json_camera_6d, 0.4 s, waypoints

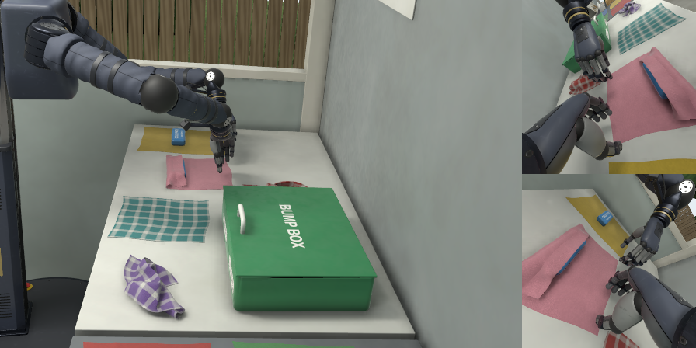R -131 -31 2003, 7 91 40, -10 -39 91, 52, tips 15 13 125, 21 80 125, 4 80 125, -12 81 122, -28 83 109. L -148 -103 2166, -8 91 40, -40 -39 83, 52, tips 15 -13 125, 21 -80 125, 4 -80 126, -12 -81 121, -27 -83 109. Base. Camera 832, 8 -92 -39
{"right": {"position": [-0.131, -0.031, 2.003], "rotation": [-0.993, 0.101, -0.063, -0.098, -0.393, 0.914], "gripper": 0.052, "thumb": [0.015, 0.013, 0.125], "index": [0.021, 0.080, 0.125], "middle": [0.004, 0.080, 0.125], "ring": [-0.012, 0.081, 0.122], "little": [-0.028, 0.083, 0.109]}, "left": {"position": [-0.148, -0.103, 2.166], "rotation": [-0.913, 0.090, -0.397, -0.399, -0.394, 0.828], "gripper": 0.052, "thumb": [0.015, -0.013, 0.125], "index": [0.021, -0.080, 0.125], "middle": [0.004, -0.080, 0.126], "ring": [-0.012, -0.081, 0.121], "little": [-0.027, -0.083, 0.109]}, "base": [0.000, 0.000, 0.000]}

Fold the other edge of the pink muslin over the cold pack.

{"right": {"position": [-0.107, 0.004, 2.019], "rotation": [-0.990, -0.027, -0.136, -0.114, -0.395, 0.911], "gripper": 0.052, "thumb": [0.015, 0.014, 0.125], "index": [0.021, 0.081, 0.125], "middle": [0.004, 0.081, 0.125], "ring": [-0.012, 0.081, 0.122], "little": [-0.027, 0.083, 0.109]}, "left": {"position": [-0.128, -0.060, 2.165], "rotation": [-0.979, 0.002, -0.202, -0.186, -0.403, 0.896], "gripper": 0.052, "thumb": [0.015, -0.013, 0.125], "index": [0.021, -0.080, 0.125], "middle": [0.004, -0.080, 0.126], "ring": [-0.012, -0.081, 0.121], "little": [-0.027, -0.083, 0.109]}, "base": [0.000, 0.000, 0.000]}
